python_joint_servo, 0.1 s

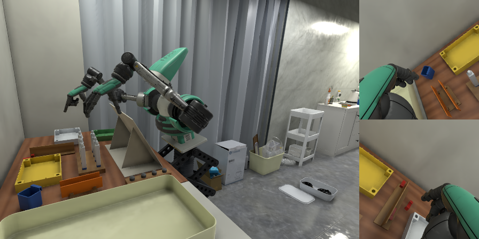R joints 107 47 -61 105 -113 97 -129, 576 -165 241, 0 0 -100, 100 0 0, 71, tips 15 -12 123, 16 105 124, 6 44 79, -10 40 70, -22 39 66. L joints 124 64 -67 113 84 -98 47, 503 239 304, 0 0 -100, -100 0 0, 96, tips 15 12 123, 21 -106 124, 4 -106 125, -13 -107 122, -28 -104 102. Torso joints 136. Base. Camera 630 1026 479, -50 -83 -25, -86 50 4
right.servo_j([1.864, 0.817, -1.069, 1.836, -1.969, 1.690, -2.254])
right.gripper.move(0.071)
right.move_thumb(0.015, -0.012, 0.123)
right.move_index(0.016, 0.105, 0.124)
right.move_middle(0.006, 0.044, 0.079)
right.move_ring(-0.010, 0.040, 0.070)
right.move_little(-0.022, 0.039, 0.066)
left.servo_j([2.157, 1.115, -1.171, 1.968, 1.473, -1.715, 0.817])
left.gripper.move(0.096)
left.move_thumb(0.015, 0.012, 0.123)
left.move_index(0.021, -0.106, 0.124)
left.move_middle(0.004, -0.106, 0.125)
left.move_ring(-0.013, -0.107, 0.122)
left.move_little(-0.028, -0.104, 0.102)
torso.move(0.136)
base.move(0.000, 0.000, 0.000)

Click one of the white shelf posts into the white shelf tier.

right.servo_j([1.864, 0.817, -1.069, 1.835, -1.969, 1.688, -2.255])
right.gripper.move(0.072)
right.move_index(0.015, 0.104, 0.124)
right.move_middle(0.006, 0.044, 0.074)
right.move_ring(-0.010, 0.039, 0.067)
right.move_little(-0.022, 0.039, 0.060)
left.servo_j([2.156, 1.115, -1.171, 1.968, 1.472, -1.714, 0.817])
